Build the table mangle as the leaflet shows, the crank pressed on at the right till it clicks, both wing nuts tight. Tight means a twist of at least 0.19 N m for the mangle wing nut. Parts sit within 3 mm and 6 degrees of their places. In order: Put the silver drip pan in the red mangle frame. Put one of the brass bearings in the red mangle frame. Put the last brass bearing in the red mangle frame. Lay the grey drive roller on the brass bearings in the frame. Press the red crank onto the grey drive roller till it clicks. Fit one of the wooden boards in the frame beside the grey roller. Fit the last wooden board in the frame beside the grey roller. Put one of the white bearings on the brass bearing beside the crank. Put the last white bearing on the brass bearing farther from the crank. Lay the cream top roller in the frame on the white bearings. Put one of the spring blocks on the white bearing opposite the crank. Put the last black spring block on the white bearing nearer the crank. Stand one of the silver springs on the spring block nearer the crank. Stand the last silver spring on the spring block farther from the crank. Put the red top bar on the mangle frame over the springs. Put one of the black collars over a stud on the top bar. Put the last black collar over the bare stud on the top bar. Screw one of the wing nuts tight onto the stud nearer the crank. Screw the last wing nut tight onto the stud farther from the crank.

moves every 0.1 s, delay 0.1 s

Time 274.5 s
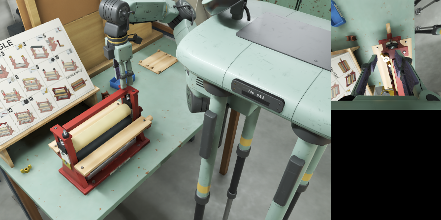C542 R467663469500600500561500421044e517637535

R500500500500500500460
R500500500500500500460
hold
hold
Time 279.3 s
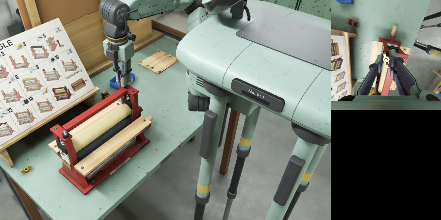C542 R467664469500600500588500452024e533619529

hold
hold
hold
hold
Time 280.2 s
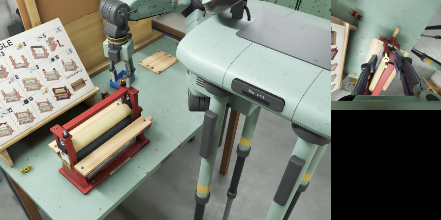C542 R467664469500600500600500490044e525628533

R500500500501448499500e481520506
R500500500501447499500e492506501
R500500500500448500500e499500500
R500500500500448500500e502498500
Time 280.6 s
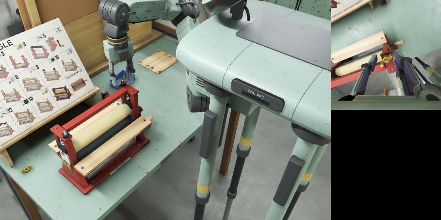C542 R467664469501600501578499563044e520633535

R500500500500448500500e500500500
R500500500500447500500e500500500
R500499500500447500500e500500500
R500500500500447500500e500499499
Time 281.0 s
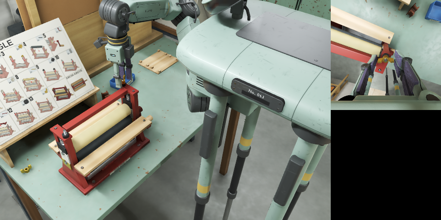C542 R467664469500600501513499599044e520633535

R500500500500447499500e502497499
R500500500500451499500e500500500
R500500500500468500500e499502501
hold
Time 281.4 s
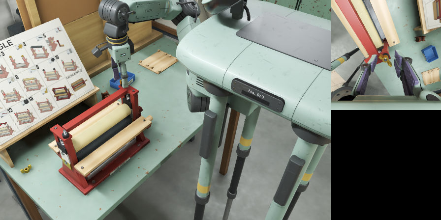C542 R467664469500600501444500583044e520634535

R500500500500498500500
R500500500500500500460
R500500500500500500460
R500500500500500500460
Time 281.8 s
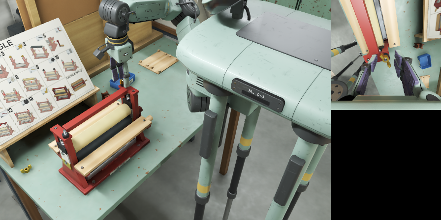C542 R467664469500600501440500580041e520634535

R500500500500500500463
hold
hold
hold
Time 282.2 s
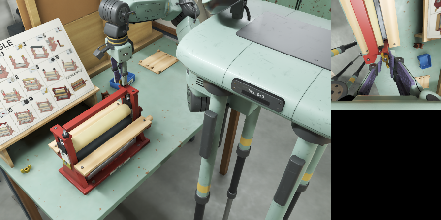C542 R467664469500600500440500580015e520634535

hold
hold
hold
R499500501500504500500
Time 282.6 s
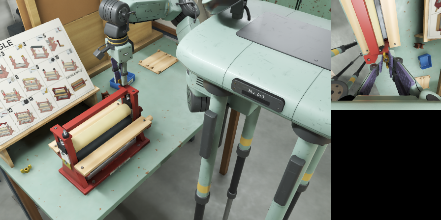C542 R467664469500600500440500580014e520634535

R499500501500520500500
R500500501500538500500
R500500501500547500500
R500500501501549500500e516481492
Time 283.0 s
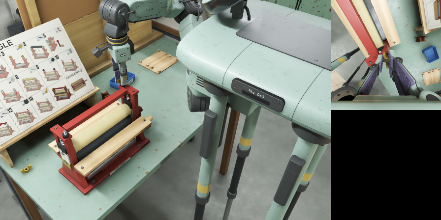C542 R467664469501600500472500596014e527625532

R500500501501549500500e503496498
R500500501501548500500e499501501
R500500501501550500500e502497499
R500500500501549500500e503496498
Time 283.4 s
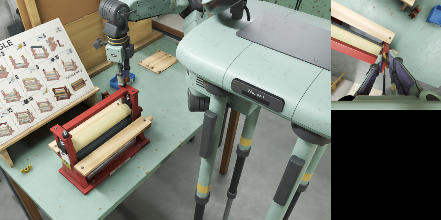C542 R467664469501600500542500591014e528624531

R500500500501549500500e501498499
R500500500500546500500e502497499
R500500500500531500500e502498499
hold
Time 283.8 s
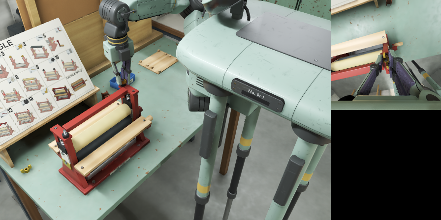C542 R467664469500600500588500547014e529624531

hold
hold
R499500499501502500530
hold
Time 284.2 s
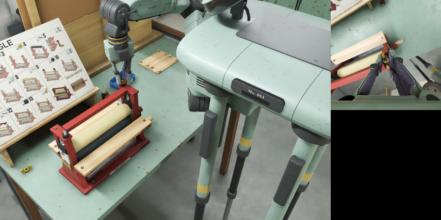C542 R467664469500600500590500543016e529624531

hold
R500500500
hold
hold
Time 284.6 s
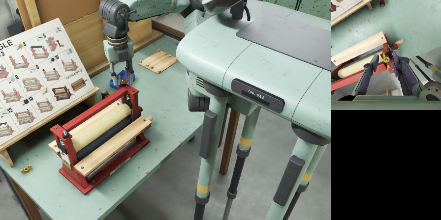C542 R467664469500600501591500542045e529623531

hold
hold
R500494500
R500486500
R500474500
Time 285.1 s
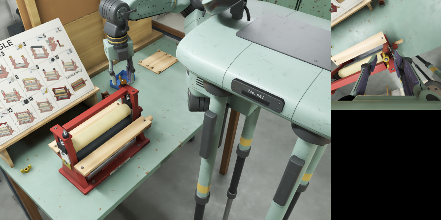C542 R467661469500600501591500542045e529622530

R501467500
R500471500
R500481500
R500491500
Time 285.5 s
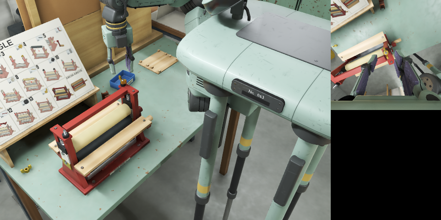C542 R467650469500600501591500542045e529617527

R500497500
hold
hold
hold
B499502500
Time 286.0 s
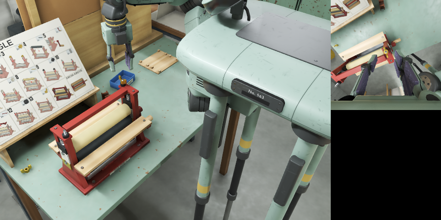C542 R467649469500600501591500542045e529617527

B498504500
B496507500
B495510500
B494513500
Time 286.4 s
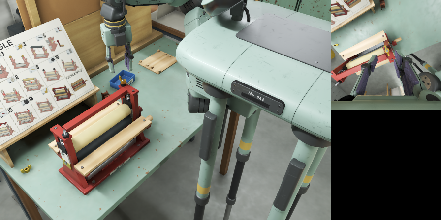C542 R466649466500600501591500542045e529617524

B493515500
B492517500
B491520500
B489523500
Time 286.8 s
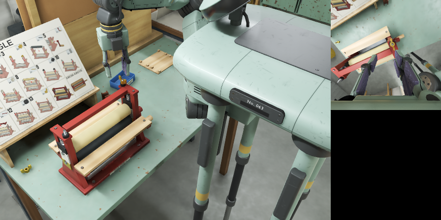C542 R464649459500600501591500542045e527617516

B488526500
B487528500
B486531500
B485532500
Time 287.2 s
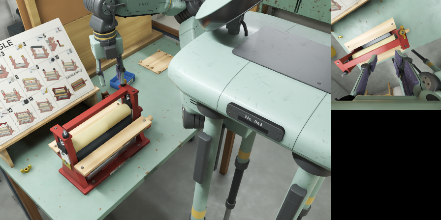C542 R461649446500600501591500542045e523617504

B484534500
B483535500
B483537500
B482540500
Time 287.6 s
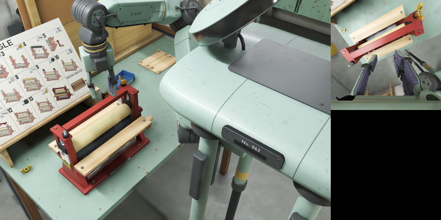C542 R457649430500600501591500542045e519617488

B481542499
B479543499
B479543500
B479544500
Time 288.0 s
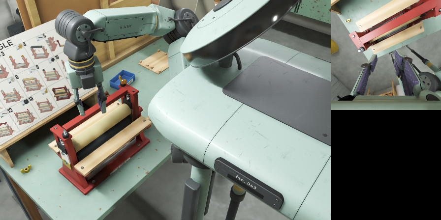C542 R452649411500600501591500542045e514617468

B480545500
B479546500
B478547500
B477547500
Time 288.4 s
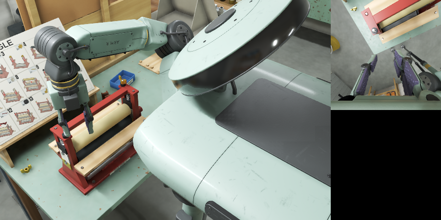C542 R446649390500600501591500542045e509617448

B478547500
B478548500
B479546500
B479546500
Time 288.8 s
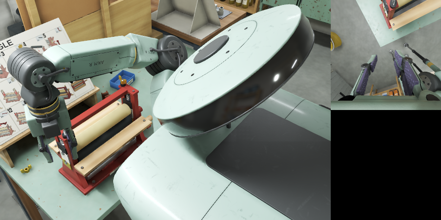C542 R440649368500600501591500542045e503617426

B479545500
B479544500
B479545500
B480543500
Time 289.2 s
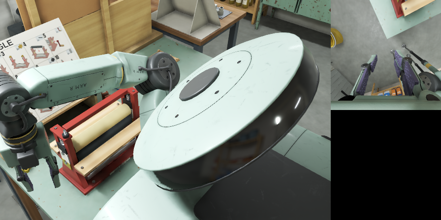C542 R435649348500600501591500542045e498617406

B480543500
B481540500
B482539499
B483537500
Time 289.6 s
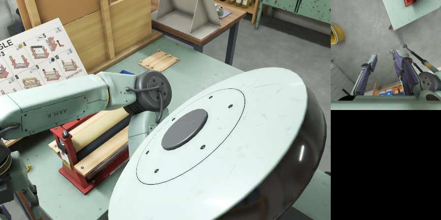C542 R430649330500600501591500542045e493617387

B483535500
B484533500
B485531500
B487529500
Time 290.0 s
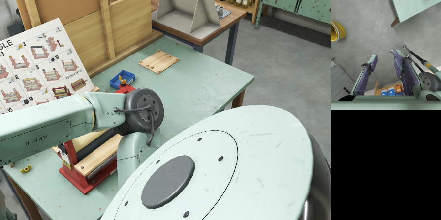C542 R426649314500600501591500542045e489617372

B488527500
B489525500
B490522500
B491520500
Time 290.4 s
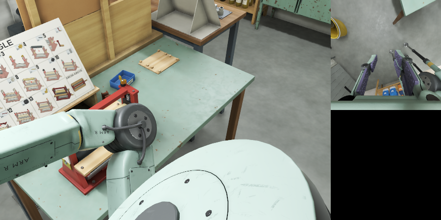C542 R423649303500600501591500542045e486617361

B492517500
B493514500
B494511500
B496508500
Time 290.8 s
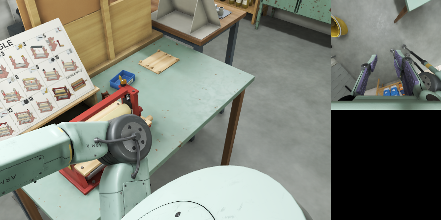C542 R421649296500600501591500542045e484617354

B498505500
hold
hold
hold
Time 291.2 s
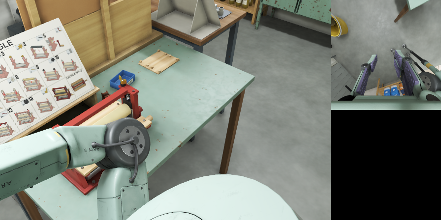C542 R421649295500600501591500542045e483617353

hold
hold
R499502504500498500500
R497505509500496500500
R495511518500492500500
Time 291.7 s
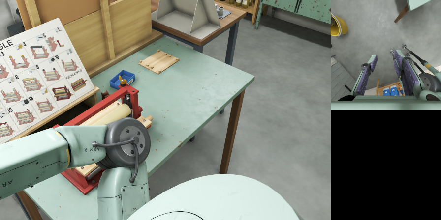C542 R420650297500600501590500544045e483619354

R492515526500488500495
R490519533500485500500
R489521537500483500500
R488523540501481500500e508522511
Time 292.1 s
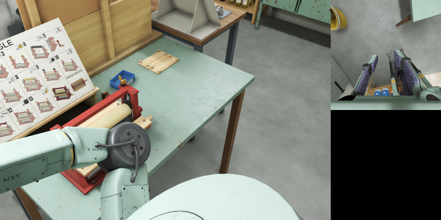C542 R416657310500600500578500562040e483630360

R488523540501481500500e516509505
R488522540501482500500e515508504
R488523541500481500500e512507503
R488523541500481501500e511508503
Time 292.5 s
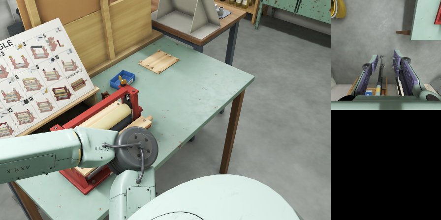C542 R411667327501600500559500581040e488635362

R488523542501481501500e507511504
R488522541501482501500e505508503
R487523541501481501500e503508503
R488523541501481501500e499513504
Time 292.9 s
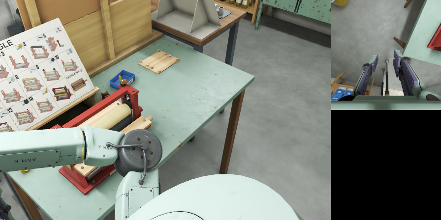C542 R405677344500600500534500594040e490639364

R488523541500481500500e497510503
R487523541500481500500e497504501
R487522541501481501500
R488522541501481501500
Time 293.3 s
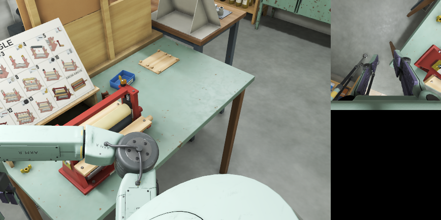C542 R400687361500600499507501600040e488643365

R488523541501481501500
R487523541501482501500
R487523541501482501500
R488522540501482500500
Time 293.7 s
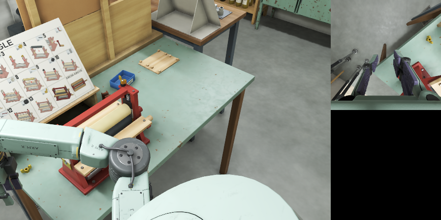C542 R394697378500600499480501598040e483651366

R487523541501481500500
R487522542501481501500
R487522541501481501500
R487522541501481501500
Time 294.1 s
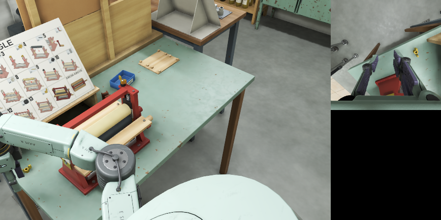C542 R389707395500600499454501589040e473656366

R487522539502482501500
R489520537502483501500
R491517531501486500500
R493511522501490500500
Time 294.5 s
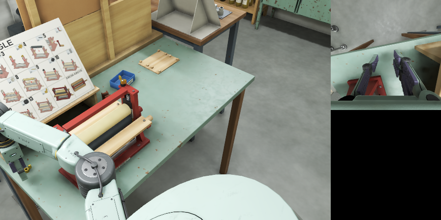C542 R384716410501600499434502575040e460661363

R494506514502494501500
R497502507502497501500
R499500503
hold
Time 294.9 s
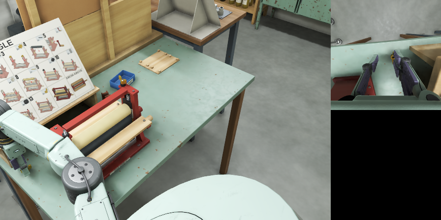C542 R383717414500600500430500571040e456662361

hold
R502500502500500500512
R504500504
R505500505
R504500505
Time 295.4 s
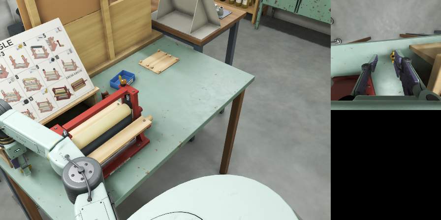C542 R384717415500600500430500571049e457662362

hold
hold
R500500500
hold
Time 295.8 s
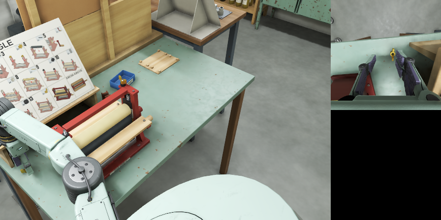C542 R385717416500600500430500571052e457662361

hold
R499502501
R498505502500501500500
R497508503
R497508503
R498506502
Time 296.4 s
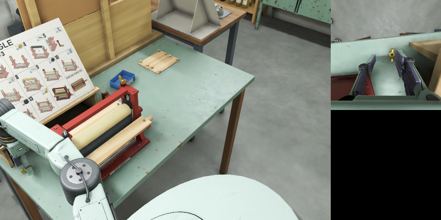C542 R384720417500600500430500572052e454663360

R499504501
R500506501
R500509500
R500511500
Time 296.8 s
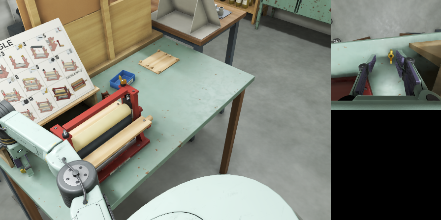C542 R384722417500600500430500572052e454665360

R500510500
R500508500
R500506500
hold
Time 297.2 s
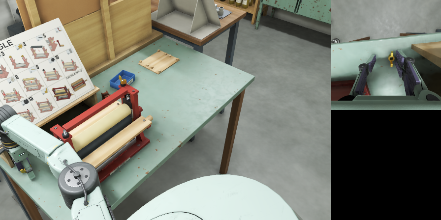C542 R384726417500600500430500572052e454666360

hold
R500500500500500501460
R500500500500500501460
R500500501500500500460
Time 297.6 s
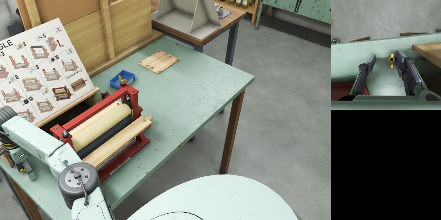C542 R384727417499600500430500572050e455667361

R500500501500500500460
R500500500500500500461
hold
hold
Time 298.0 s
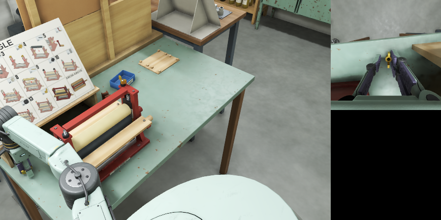C542 R383727417499600500430500572018e454666361

hold
hold
hold
hold
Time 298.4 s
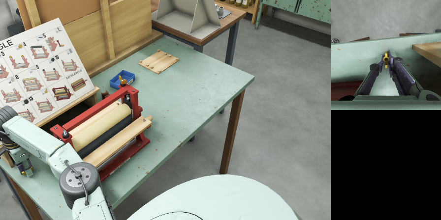C542 R384727417499600500430500572014e454666361

hold
R500496500
R501490499
R501480499
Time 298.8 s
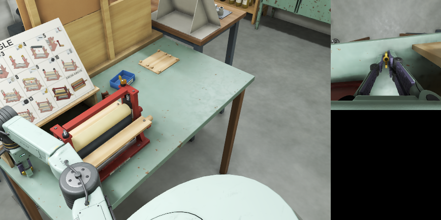C542 R384726417499600500430500572013e455666361

R502472498
R503464497
R504458497
R508457497
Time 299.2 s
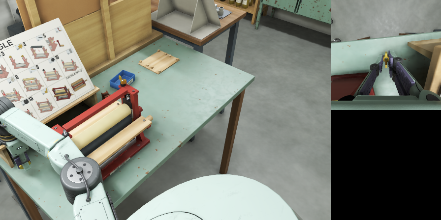C542 R385713416499600500430499572013e456658361

R513456497500499499500
R519455496
R522453495499498500500
R525454495
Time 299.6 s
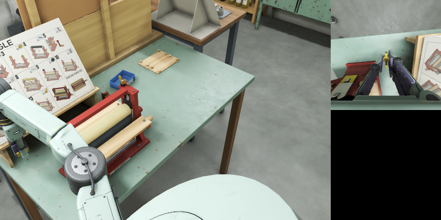C542 R391693415500600501429499571013e464648362

R525455495499499500500
R526455496500499500500
R526455495499498500500
R529458494499498499500
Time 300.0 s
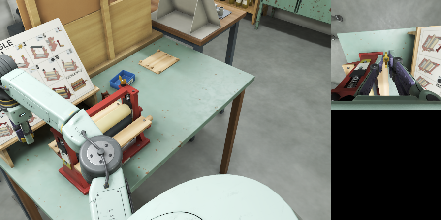C542 R402674413499600500428499569013e472639362

R532462493499498499500
R537467493500498500500
R541471491500497500500
R542477491499497500500
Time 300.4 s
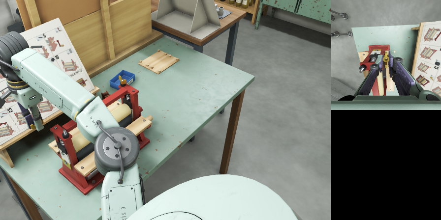C542 R416658411499600501426499567013e486632361

R539482491
R531492493499499500500
R522501495
R511512498499499499500
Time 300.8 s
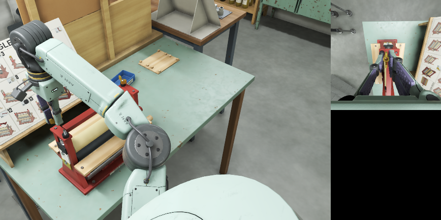C542 R431652407499600500424499565013e499630360

R504517499
R501513500
hold
hold
